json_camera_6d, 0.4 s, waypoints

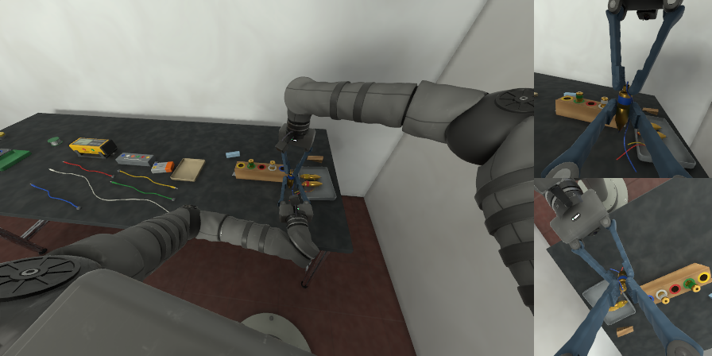R 88 -28 626, 0 70 72, -92 -28 27, 12. L 88 11 657, -1 -72 70, 100 -1 1, 23. Camera 628, 0 -70 -72
{"right": {"position": [0.088, -0.028, 0.626], "rotation": [-0.389, 0.663, -0.640, -0.921, -0.278, 0.272], "gripper": 0.012}, "left": {"position": [0.088, 0.011, 0.657], "rotation": [0.001, -0.697, -0.717, 1.000, -0.007, 0.008], "gripper": 0.023}}

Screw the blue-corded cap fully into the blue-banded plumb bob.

{"right": {"position": [0.086, -0.028, 0.626], "rotation": [-0.996, 0.061, -0.060, -0.086, -0.713, 0.696], "gripper": 0.000}, "left": {"position": [0.090, 0.011, 0.657], "rotation": [-0.001, -0.698, -0.717, 0.975, -0.161, 0.155], "gripper": 0.000}}
